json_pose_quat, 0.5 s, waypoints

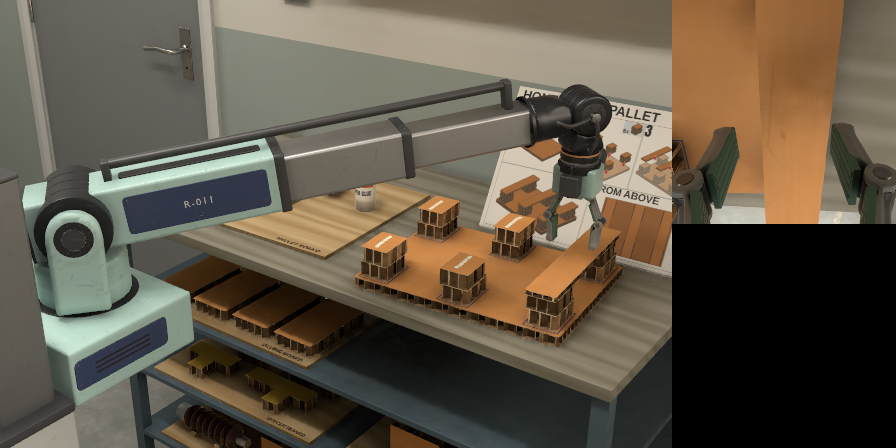R 687 -506 127, 0 0 -100, 12 -99 0, 62. Camera -731 -1151 843, 70 58 -41, 63 -78 -2
{"arm": {"position": [0.687, -0.506, 0.127], "rotation": [0.001, 0.998, 0.061, 0.002], "gripper": 0.062}}

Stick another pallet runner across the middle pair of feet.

{"arm": {"position": [0.714, -0.347, 0.209], "rotation": [-0.002, 0.975, 0.221, 0.001]}}
